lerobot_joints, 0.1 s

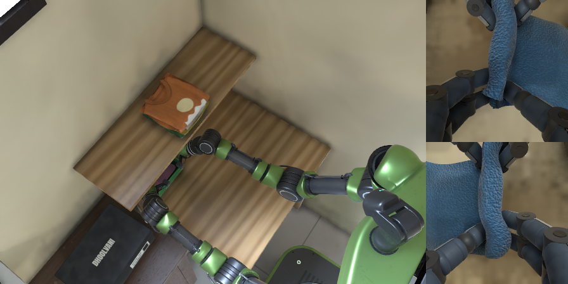R joints -9 33 72 21 -59 -26, 845 -17 980, 85 53 0, 0 0 100, 9, tips 0 -16 145, 12 10 148, -12 9 147. L joints -3 33 73 25 -62 -32, 845 69 979, 85 -53 0, 0 0 -100, 5, tips 0 11 146, 12 -12 148, -12 -11 148. Torso joints 548. Base. Camera 190 402 2493, 28 -34 -90, -82 -58 -4
{"right_j1.pos": -8.5, "right_j2.pos": 33.4, "right_j3.pos": 72.1, "right_j4.pos": 20.9, "right_j5.pos": -59.5, "right_j6.pos": -26.5, "right_grip.pos": 7, "right_thumb_x.pos": 0.0, "right_thumb_y.pos": -16.2, "right_thumb_z.pos": 145.2, "right_index_x.pos": 11.5, "right_index_y.pos": 9.8, "right_index_z.pos": 147.9, "right_middle_x.pos": -11.5, "right_middle_y.pos": 9.2, "right_middle_z.pos": 147.3, "left_j1.pos": -3.2, "left_j2.pos": 32.6, "left_j3.pos": 73.4, "left_j4.pos": 25.0, "left_j5.pos": -62.1, "left_j6.pos": -31.8, "left_grip.pos": 4, "left_thumb_x.pos": 0.0, "left_thumb_y.pos": 10.9, "left_thumb_z.pos": 145.5, "left_index_x.pos": 11.5, "left_index_y.pos": -12.0, "left_index_z.pos": 147.9, "left_middle_x.pos": -11.5, "left_middle_y.pos": -10.5, "left_middle_z.pos": 147.9, "t1.pos": 548.0, "forward.pos": 0.0, "left.pos": 0.0, "turn_left.pos": 0.0}

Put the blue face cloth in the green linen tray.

{"right_j1.pos": -8.2, "right_j2.pos": 37.1, "right_j3.pos": 65.0, "right_j4.pos": 21.5, "right_j5.pos": -57.1, "right_j6.pos": -27.9, "right_grip.pos": 0, "right_thumb_x.pos": 0.0, "right_thumb_y.pos": -2.2, "right_thumb_z.pos": 140.0, "right_index_x.pos": 11.5, "right_index_y.pos": -3.5, "right_index_z.pos": 142.6, "right_middle_x.pos": -11.5, "right_middle_y.pos": -2.9, "right_middle_z.pos": 142.0, "left_j1.pos": -3.2, "left_j2.pos": 36.2, "left_j3.pos": 66.6, "left_j4.pos": 25.0, "left_j5.pos": -59.7, "left_j6.pos": -32.7, "left_grip.pos": 0, "left_thumb_x.pos": 0.0, "left_thumb_y.pos": -4.6, "left_thumb_z.pos": 139.1, "left_index_x.pos": 11.5, "left_index_y.pos": 2.2, "left_index_z.pos": 141.8, "left_middle_x.pos": -11.5, "left_middle_y.pos": 2.8, "left_middle_z.pos": 142.2, "t1.pos": 548.0, "forward.pos": 0.0, "left.pos": 0.0, "turn_left.pos": 0.0}
